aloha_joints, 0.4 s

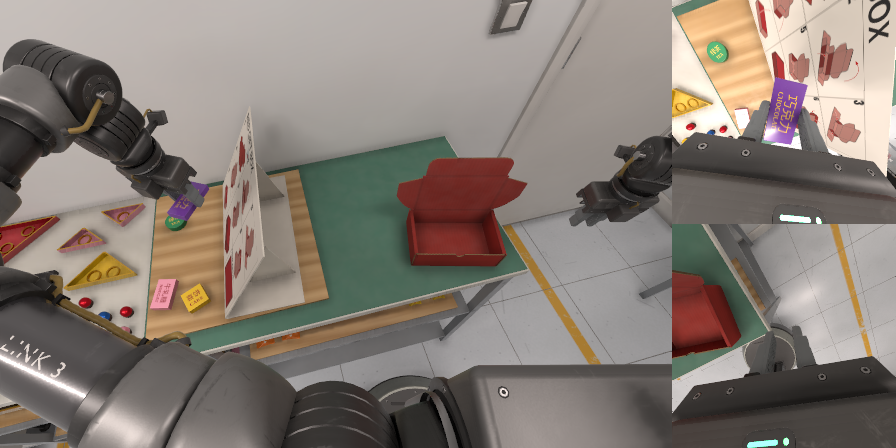R joints 98 41 -111 115 -71 -7 -16, 489 -278 161, 11 0 -99, -2 -100 0, 24. L joints 122 70 -121 91 -80 12 -87, 487 560 273, 15 -8 -99, -29 -96 3, 40. Torso joints 818. Base. Camera 101 247 766, 54 3 -84, 0 -100 -3
[2.131, 1.226, -2.107, 1.582, -1.392, 0.206, -1.527, 0.36, 1.714, 0.710, -1.942, 2.013, -1.243, -0.124, -0.271, 0.22, 0.818, 0.000, 0.000, 0.000]

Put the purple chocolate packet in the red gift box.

[2.249, 1.066, -2.160, 1.828, -1.328, 0.323, -1.370, 0.35, 1.713, 0.710, -1.942, 2.012, -1.242, -0.125, -0.272, 0.22, 0.818, 0.000, 0.000, 0.000]
